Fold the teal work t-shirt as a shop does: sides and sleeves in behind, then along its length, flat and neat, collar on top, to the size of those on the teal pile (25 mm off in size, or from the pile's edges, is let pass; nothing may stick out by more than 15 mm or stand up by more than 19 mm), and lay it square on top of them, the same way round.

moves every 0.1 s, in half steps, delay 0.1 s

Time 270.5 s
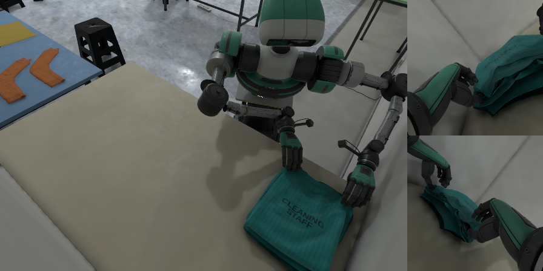C549 R591697388499575434499434425030t515525625i521569625m504569625r488570621l472572609e511651428 L629696354467578447545563563030t515475625i521430625m504430626r487430621l472428609e705653460

R503500491 L491500494
R503498491 L491498494
R503498491 L494498494
R502498489 L495498496
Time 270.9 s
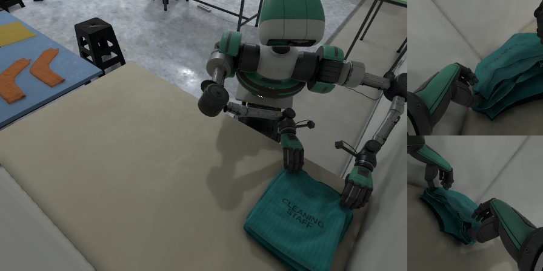C549 R592697386500575433498433425030t515524625i521569625m504569625r488570621l472572609e511652428 L627696352469578447545562565031t515476625i521430625m504430626r487430621l472428609e704650457

R501498490 L497498495
R500498493t500499499 L497498495
R500498493 L496498498t500500499
L497498499
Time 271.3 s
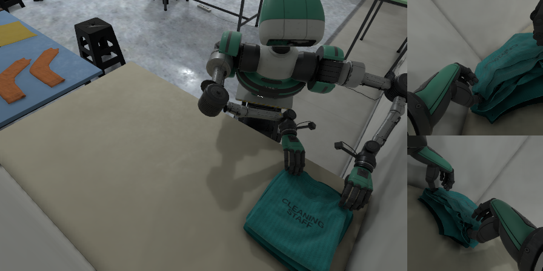C549 R592696384500575433499433425030t515524624i521569625m504569625r488570621l472572609e511651428 L626696351469578447545562565031t515476625i521430625m504430626r487430621l472428609e703650455

Lt500499499
hold
Li500499500m500501499r500502500l500502500
Rt500501501 Lt500496500i500502500m500502499r500506500l500506500
Lt501492499i500504500m500503499
Lt501491498i500505499m500503499
L502498499t501494499m500503500r500502500l500502500
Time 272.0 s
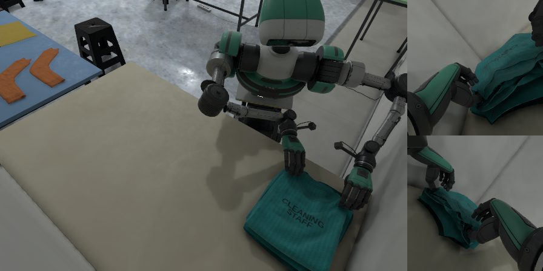C549 R592696383500575433498433425031t515524624i521569625m504569625r488570621l472572609e511651428 L626696351469578447545562565025t515473624i521432625m504432625r487434621l472433609e703649455

Lt500499500i500501500r500502500l500502500
Lt499503501
Li500499501r500502500l500502500
Lm500501500r500502500l500502500
Lt500502501
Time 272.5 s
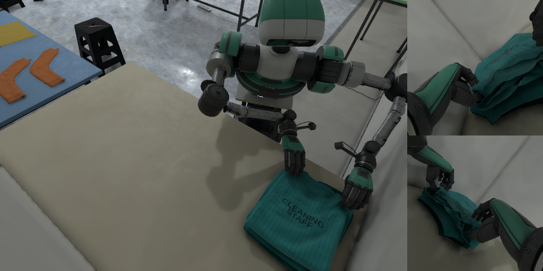C549 R592696383500575433498433425030t515524625i521569625m504569625r488570621l472572609e511651428 L626696351469578447545562565020t515470623i521434625m504435625r487438621l472437609e703649455

hold
Lr500501500
Ll500501500
Lr500501500
hold
Rt500501499
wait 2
Rt500499500
Lt500501500
R500498500 L499498503
R500496500 L499496503
R500492500499500503500
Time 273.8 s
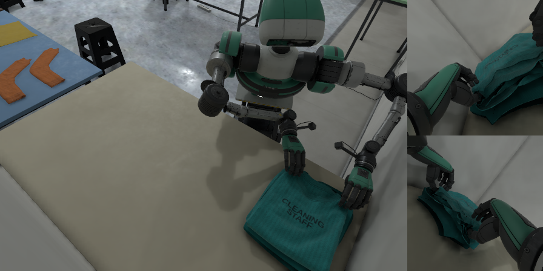C549 R592696383500575433498433425030t515524624i521569625m504569625r488570621l472572609e511651428 L626696351469578447545562565022t515472624i521434625m504436625r487440621l472438609e703650455

R500492500 L498496501501500497500e501490497
R502492499e500492500 L498494501t500503500i500497500m500495500r500491500l500491500e501486497
R502492499e498498497 L499492503r500490500e500490500
R501494497e497500495 L501496502t500503500l501492500e500496500
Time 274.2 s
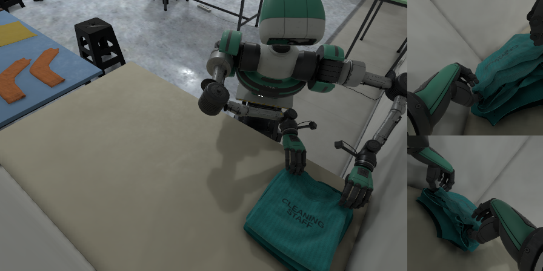C549 R592695383499574433499433426030t515524624i521569625m504569625r488570621l472572609e511650428 L626695351469579447545561565023t515472624i521434625m504436625r487440621l472438609e703648455

R499492496e497498495 L500494500e500496500
R501492494 L500492500e500494500
R501494497 L499492503l500499500e500494500
R502496499
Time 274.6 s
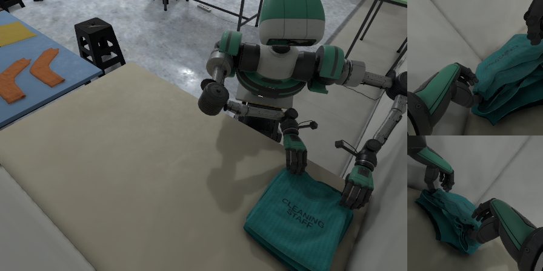C549 R593693382499574433499433426030t515524624i521569625m504569625r488570621l472572609e511650428 L626694352470579447545561565030t515476624i521431625m504431625r487430621l473429609e703647455

L498498501
hold
hold
hold
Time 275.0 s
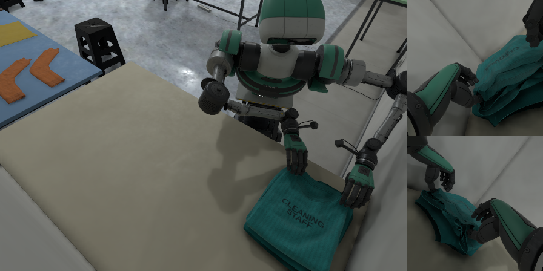C549 R593693382499574433499433426030t515524624i521569625m504569625r488570621l472572609e511649428 L626693352470579447545561565030t515476624i521431625m504431625r487430621l473428609e703646455

R498498501500498500500t500502500i500498500m500498500r500498500l500498500 L501498502501498502500t500498500i500502500m500502500r500502500l500502500
R498498501499498498500t500504500m500499500r500494500l500494500 Lt500495499m500501500r500506500l500505500
R499500503t500501500r500499500l500498500 L501500502t500499500r500502500l500502500
Rt500503500i500496500m500496500r500496500l501497500 L499502503t500498500i500501500r500504500l500504500
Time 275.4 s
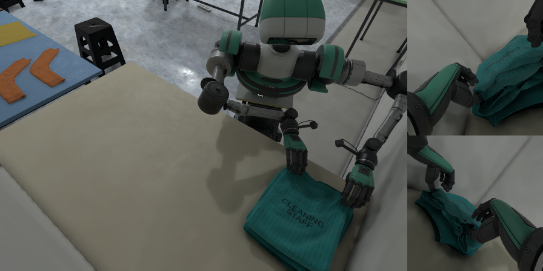C549 R593693382500574433500433426028t515526624i521568625m504568625r488568621l472570609e511649428 L626693352470579447544561565027t515474624i521432625m504432625r487432621l473430609e704646455

Ri500498500m500499500r500497500l501497500 Lt501489497i500506498m500503499r500503500l500503500
R499500503t501511497i500494498m500498499r500496500l500496500 L499500503t500497500i500504500m500504500l500504500
R499502503t500503500i500497500m500497500 L501500504t500498501
R499502503t500502501i500497501r500497500l500497500 Li500501501m500503501r500503500l500503500
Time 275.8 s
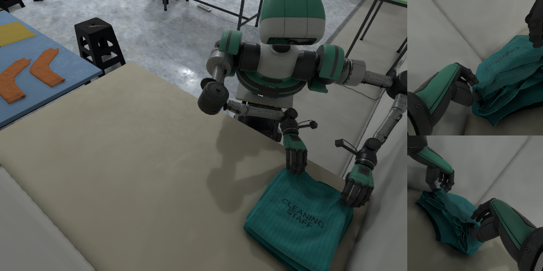C549 R593693382500574433499433426021t515530624i521564625m504566625r488564621l473566609e511649428 L626694352470579447544561565016t516467622i521437624m504434624r487437621l472434609e704646455

R501500504m500497501 L501502502t500499501i500503501m500504501
R501500504t500502501i500495500m500496501r500496500l500496500 L501502502t500496500i500504500m500504500r500505500l500504500
Rt500504500m500496500r500496500 L502500503t500495500i500505500m500505500
R499502503t500505500i500494500m500495500r500495500l500495500 L501500504t501491498i500505498m500503499r500505500l500505500
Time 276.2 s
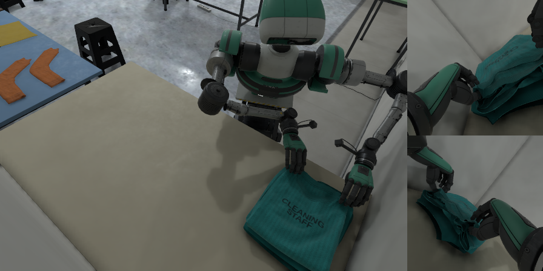C549 R593693383500574433499433426015t515532625i521561626m504562625r488561621l472562609e511650428 L627694353470579447544561565014t515468624i521439626m504439626r487440621l472438609e704646456

R501502504t500505500i500495500m500494500r500495500l500495500 Lt502480493i500511496m500506498r500504500l500505500
Rt500505500i500494500r500495500l500495500 L501500502t503470486i499517493m500508496r500504500l500505500
R501500502t500505500i500493500m500494500r500495500l500495500 L502500503t503473487m500508497
R499500503t500505500i500494499m500494500r500495500l500495500
